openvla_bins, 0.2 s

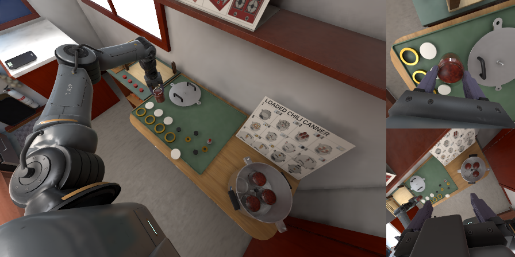R 220 -92 95, 4 28 96, 41 87 -27, 94. L -235 -249 852, 0 45 89, 93 -34 17, 59. Base. Head 47 63. Camera 790, 0 -46 -89

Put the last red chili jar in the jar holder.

128 128 128 128 128 128 255 156 152 105 128 122 120 134 128 128 128 128 128
